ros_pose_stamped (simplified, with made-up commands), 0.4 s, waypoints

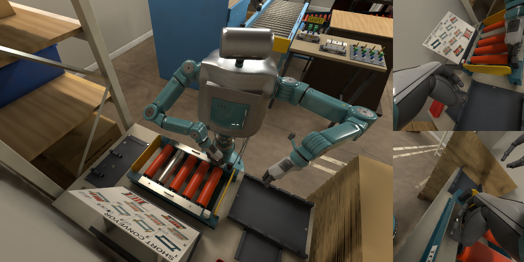R 362 -5 72, 1 1 -100, 34 94 1, 7, tips 18 32 105, 19 62 108, 6 45 71. L 479 241 247, 0 -1 -100, -71 70 -1, 20, tips 15 -29 125, 21 -64 125, 4 -64 125. Base. Camera 897 58 941, -62 -20 -76, -31 95 1
right_pose: {position: {x: 0.3623, y: -0.0055, z: 0.0715}, orientation: {x: 0.172, y: 0.985, z: 0.006, w: 0.004}}
right_gripper: {position: 0.0068}
right_thumb: {thumb_x: 0.0180, thumb_y: 0.0317, thumb_z: 0.1054}
right_index: {index_x: 0.0194, index_y: 0.0622, index_z: 0.1077}
right_middle: {middle_x: 0.0064, middle_y: 0.0448, middle_z: 0.0710}
left_pose: {position: {x: 0.4790, y: 0.2406, z: 0.2473}, orientation: {x: 0.384, y: -0.923, z: 0.004, w: 0.000}}
left_gripper: {position: 0.0200}
left_thumb: {thumb_x: 0.0149, thumb_y: -0.0291, thumb_z: 0.1247}
left_index: {index_x: 0.0213, index_y: -0.0639, index_z: 0.1251}
left_middle: {middle_x: 0.0040, middle_y: -0.0643, middle_z: 0.1254}
base: {forward: 0.0000, left: 0.0000, turn_left: 0.000}

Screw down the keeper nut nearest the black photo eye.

right_pose: {position: {x: 0.3626, y: -0.0055, z: 0.0717}, orientation: {x: 0.172, y: 0.985, z: 0.006, w: 0.004}}
right_gripper: {position: 0.0000}
right_thumb: {thumb_x: 0.0100, thumb_y: 0.0366, thumb_z: 0.1057}
right_index: {index_x: 0.0271, index_y: 0.0553, index_z: 0.1071}
right_middle: {middle_x: 0.0064, middle_y: 0.0448, middle_z: 0.0703}
left_thumb: {thumb_x: 0.0148, thumb_y: -0.0286, thumb_z: 0.1243}
left_index: {index_x: 0.0213, index_y: -0.0638, index_z: 0.1251}
left_middle: {middle_x: 0.0040, middle_y: -0.0642, middle_z: 0.1254}
base: {forward: -0.0001, left: -0.0001, turn_left: 0.000}
